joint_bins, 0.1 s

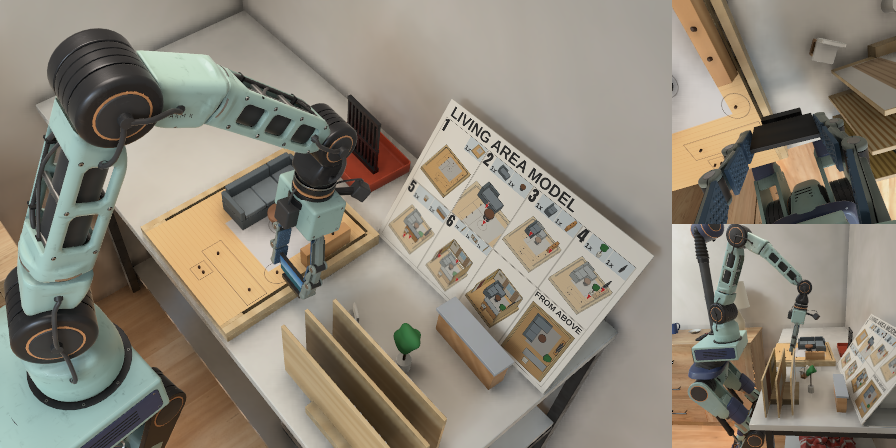R joints 24 19 13 117 -6 58 1, 374 -84 133, -22 3 -97, -15 -99 1, 73. Torso joints 306. Base. Camera -66 -618 1143, 43 43 -79, 72 -70 1

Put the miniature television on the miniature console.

127 129 126 123 135 131 148 116 128 128 128 128
